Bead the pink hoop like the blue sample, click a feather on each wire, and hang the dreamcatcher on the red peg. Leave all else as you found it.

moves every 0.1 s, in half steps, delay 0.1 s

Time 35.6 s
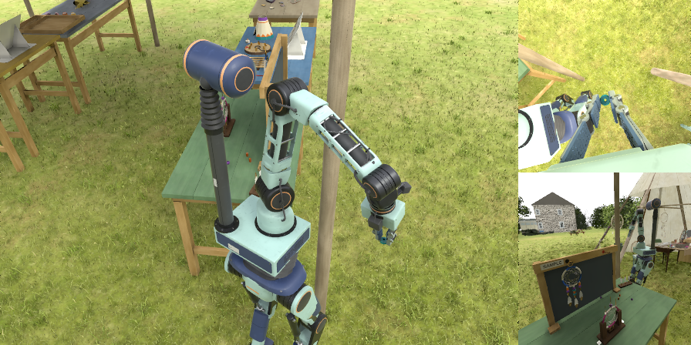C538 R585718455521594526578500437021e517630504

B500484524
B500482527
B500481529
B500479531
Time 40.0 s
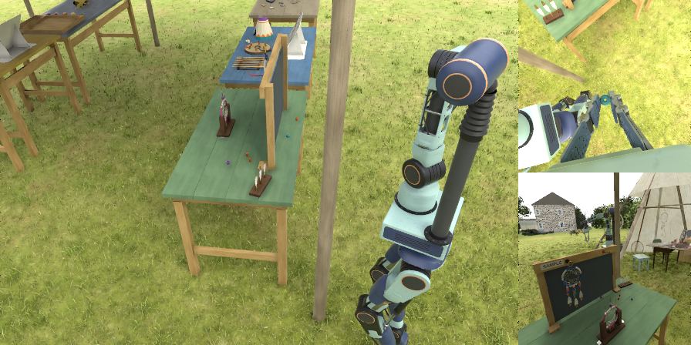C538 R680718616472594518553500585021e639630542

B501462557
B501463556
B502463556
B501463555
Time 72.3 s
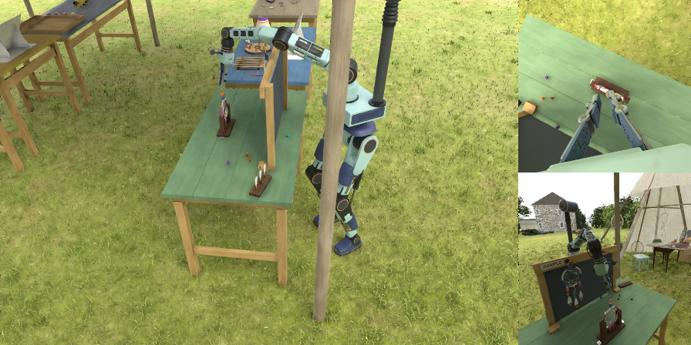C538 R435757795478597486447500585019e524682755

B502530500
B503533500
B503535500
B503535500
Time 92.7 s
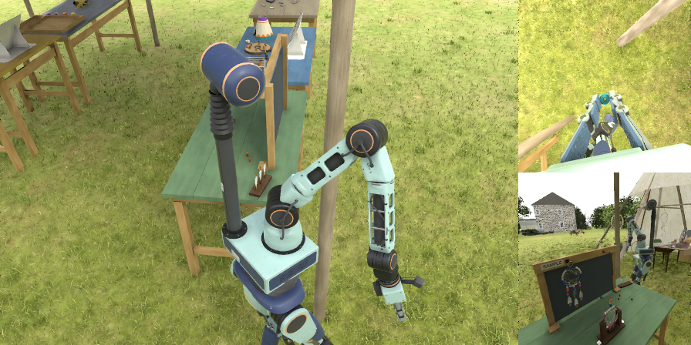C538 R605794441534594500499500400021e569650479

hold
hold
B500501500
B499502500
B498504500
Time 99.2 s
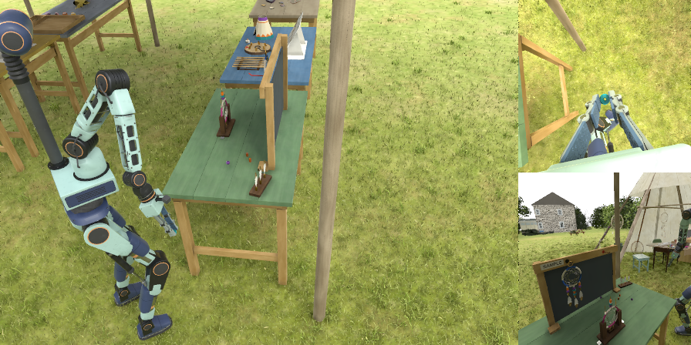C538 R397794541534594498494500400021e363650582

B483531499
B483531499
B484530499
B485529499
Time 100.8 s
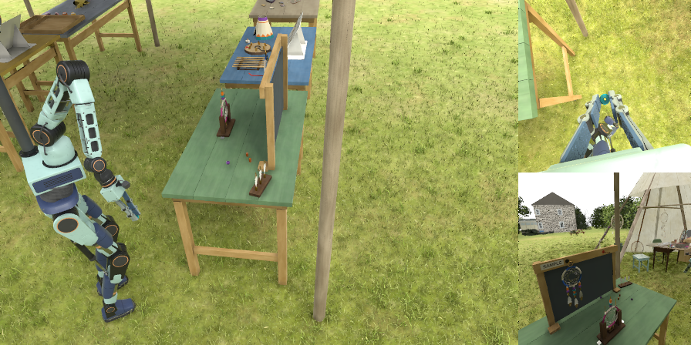C538 R354794564534594497493500400021e321650604

B493512499
B494512499
B495510500
B496508500
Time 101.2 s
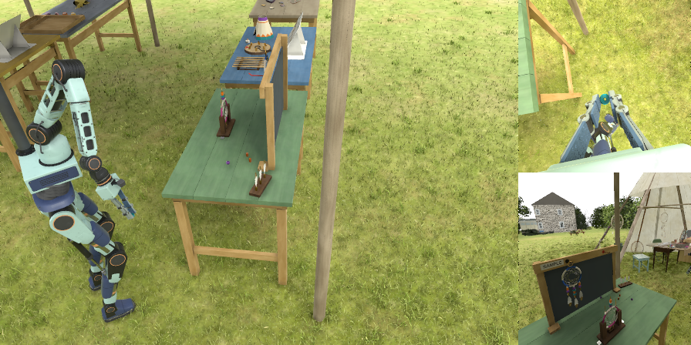C538 R349794566534594497493500400021e316650607

B496507500
B497506500
B498504500
B499502500
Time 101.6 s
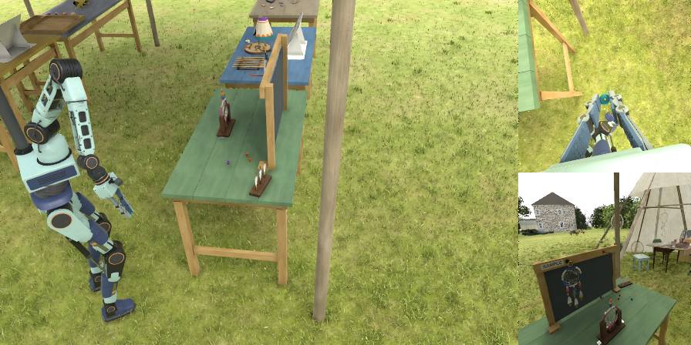C538 R347794568534594497493500400021e313650608

hold
hold
hold
B503502500
B510506500
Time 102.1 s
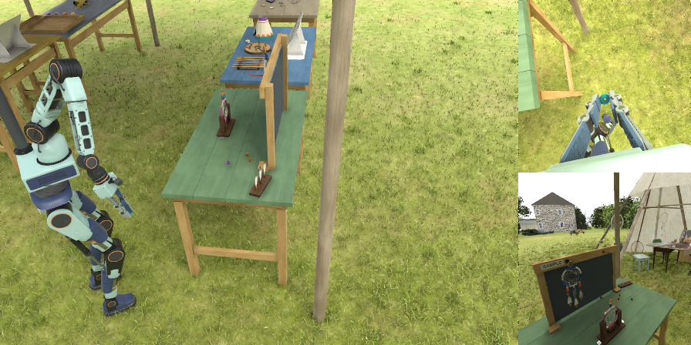C538 R347794568534594498493500400021e314650609

B519510500
B527514500
B533517500
B540520500
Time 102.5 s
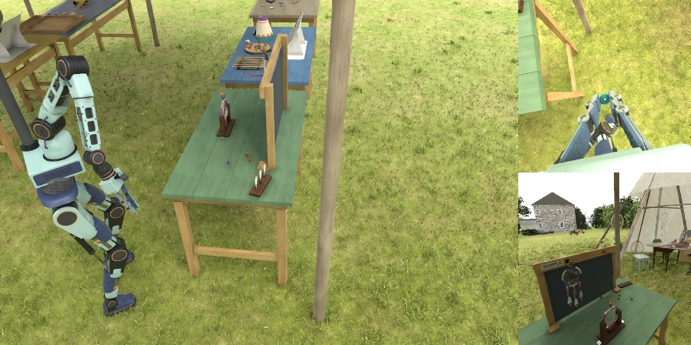C538 R353794579534594498493500400021e320650619

B546524500
B551527500
B554528500
B558530501
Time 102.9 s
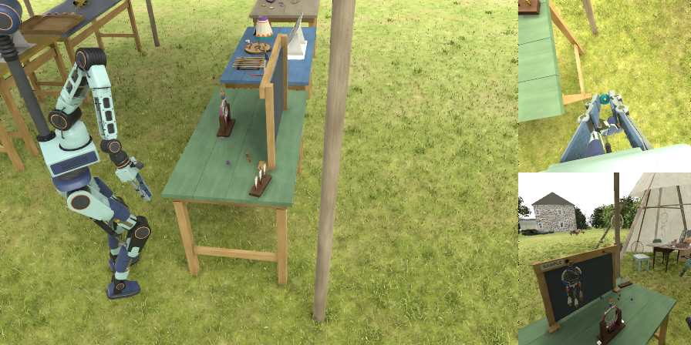C538 R365794600534594497493500400021e332650640

B560531501
B562532500
B563532500
B562532500
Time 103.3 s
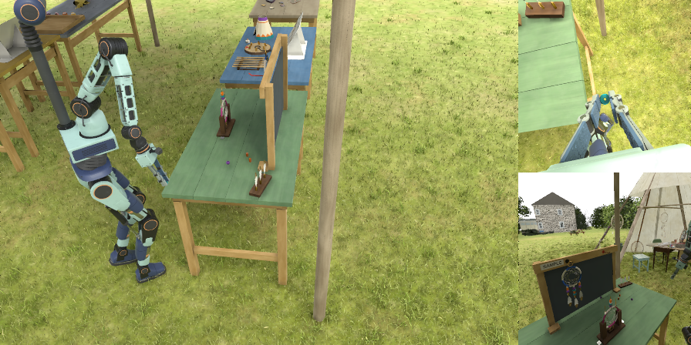C538 R381794626534594497493500400021e347650667

B559531500
B556530500
B552527500
B547524500
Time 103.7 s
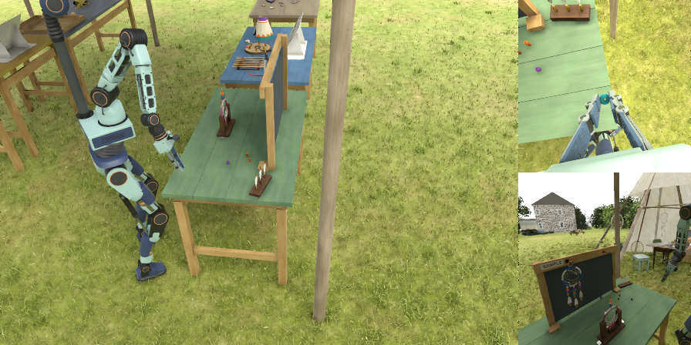C538 R395794650534594497493500400021e361650691

B541521500
B535518500
B529515500
B521511500
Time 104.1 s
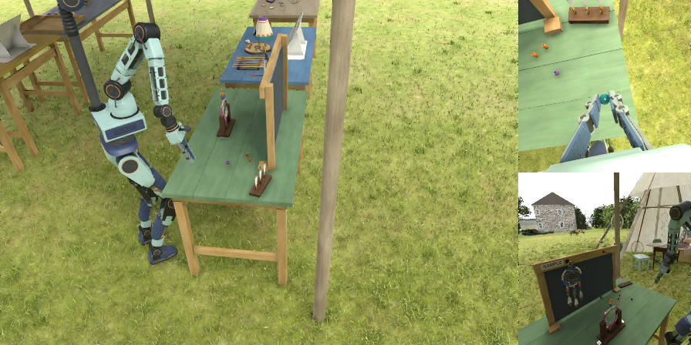C538 R404794666534594497493500400021e370650706

B513507500
hold
hold
hold
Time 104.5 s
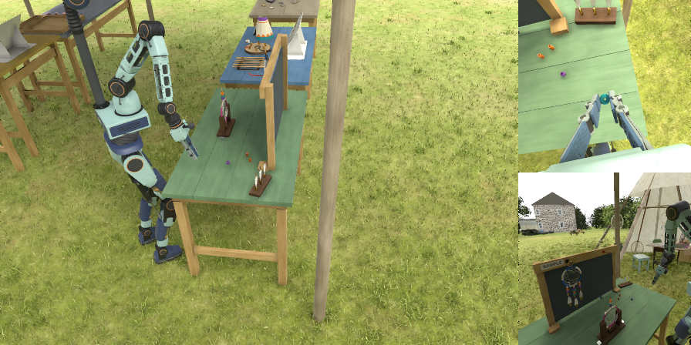C538 R406794669534594497493500400021e372650709

R500504500 B501500500
R500516500e500516500
R500532500e498532502
R500544500e500544502
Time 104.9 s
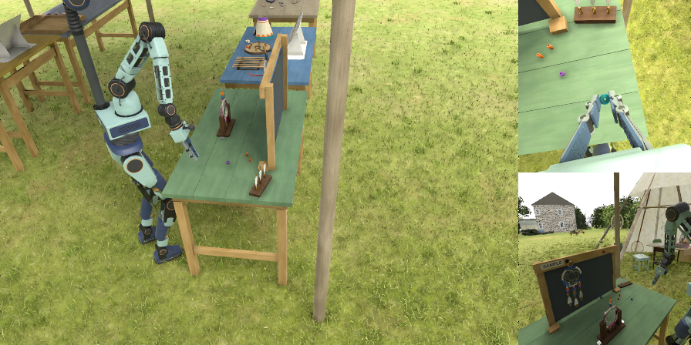C538 R406797669534594497493500400021e373653709

R500552500e506550499
R500504500
hold
hold
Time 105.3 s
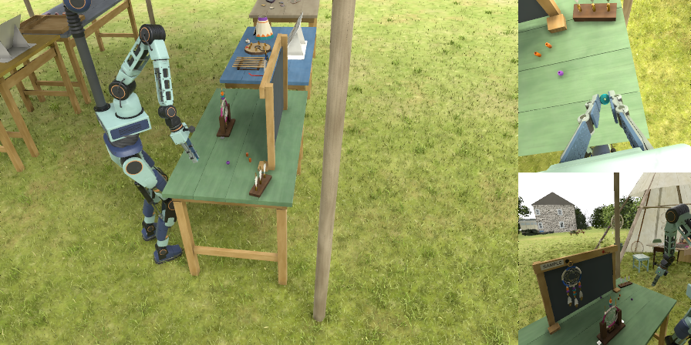C538 R406798669534594497493500400021e373654709

hold
hold
R504488535500492500500
R509476571500486500500
R511468594500482500500
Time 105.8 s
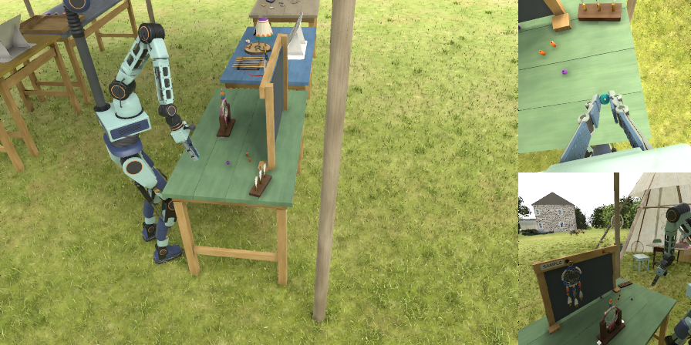C538 R407795676534594499498500400021e369651713

R512466602500480500500
R511464606500480500500
R511466604500480502500
R513464604502478500500
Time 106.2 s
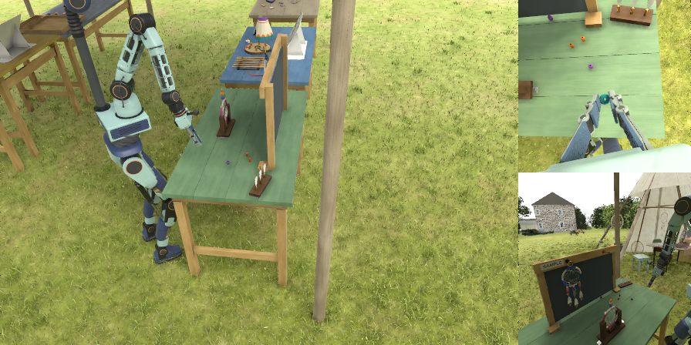C538 R408788699534594503512499401021e357643722

R513464604502478500500
R513464606502480500500
R513464606502480500500
R513464604502478500500
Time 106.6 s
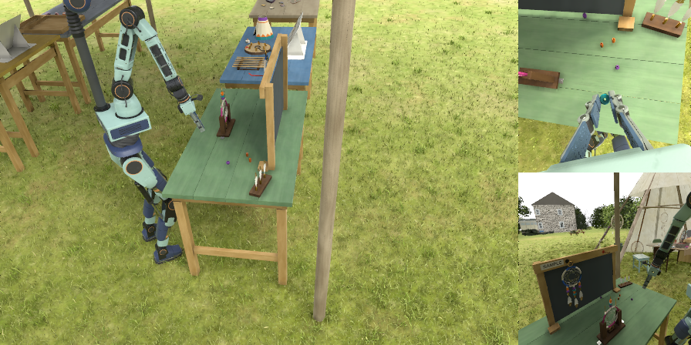C538 R410780721532594509528500404021e346638729

R513464606502478498500
R513464608500480498500
R513462608502480500500
R513464606502478500500
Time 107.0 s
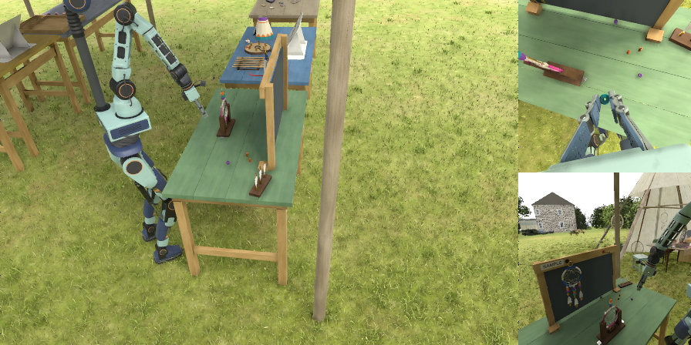C538 R412772744531594514542500409021e338636735

R513464606502478500500
R511462606502480500500
R511462606502480500500
R511464608502480500500
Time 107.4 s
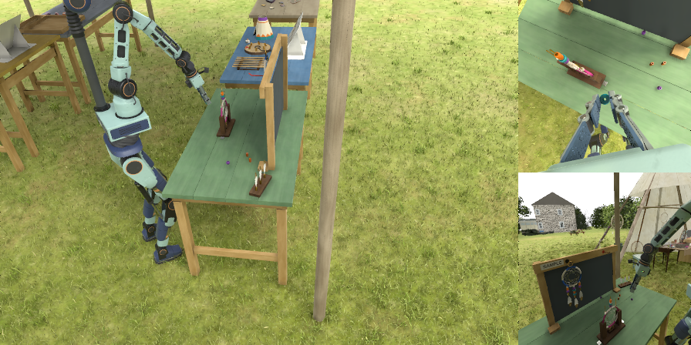C538 R414764767528594518556500417021e334636740

R511466606502480500500
R509470591502482500500
R507474573502484500500
R504486541
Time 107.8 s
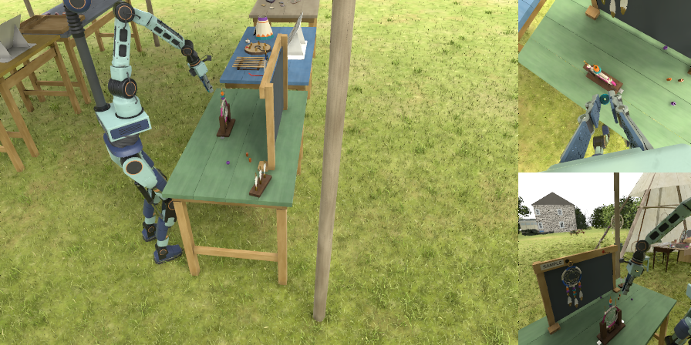C538 R416758786525594522566500425021e334638746

R502494516
R502498504
hold
R502500500500498500500
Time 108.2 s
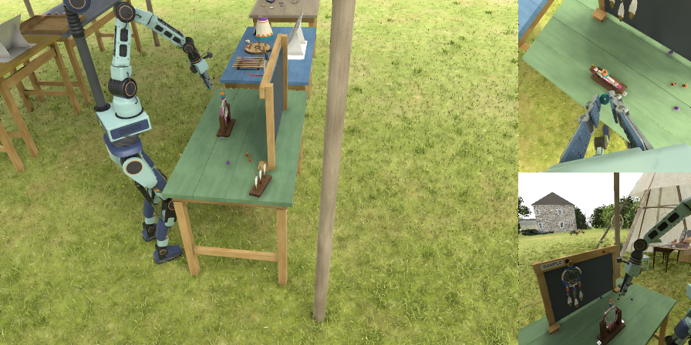C538 R416757788525594523567500426021e334638747

hold
hold
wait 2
R519504510
R538506522
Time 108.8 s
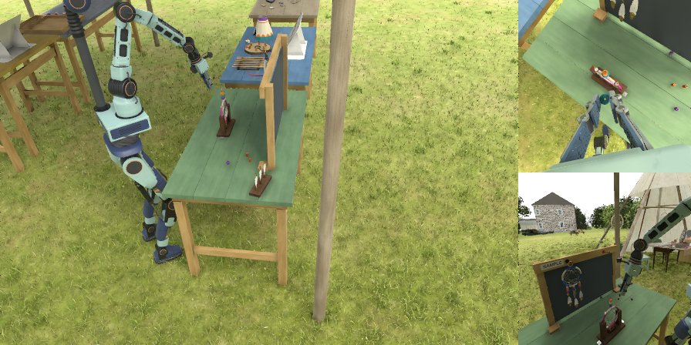C538 R416757789525594523567500426021e335638748

R549510529
R553510532
R549510529
R540510522
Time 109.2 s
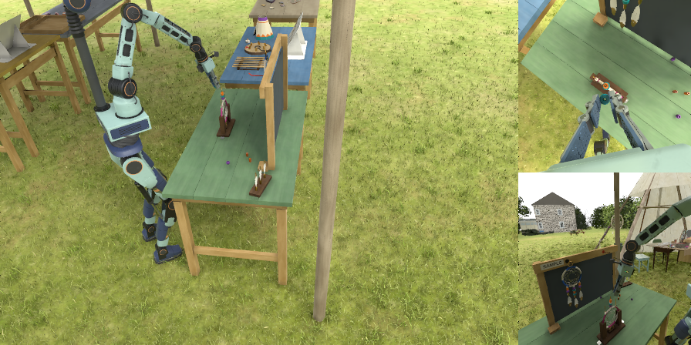C538 R427759795524594522567500426021e343644757

R525512515
R510516505
R502520500
R500526498
